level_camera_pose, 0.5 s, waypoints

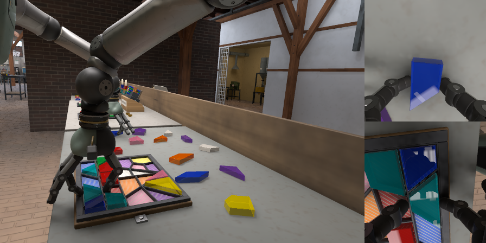R -192 262 494, -5 100 1, -92 -4 -38, 40, tips 0 -31 145, 23 80 144, 0 26 146, -23 80 144. L -315 278 1095, 5 100 -2, -94 5 34, 33, tips 0 26 145, 23 -94 136, 0 -24 146, -23 -92 138. Base. Camera 298, 1 19 98, 100 -5 0
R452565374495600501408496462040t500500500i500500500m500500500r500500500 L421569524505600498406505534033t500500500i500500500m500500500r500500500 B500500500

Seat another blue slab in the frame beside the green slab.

R452563373496600501408496462058t500496500i500522486m500514501r500522486 L421565524505600498406505534019t500489497i500512507m500516495r500509505
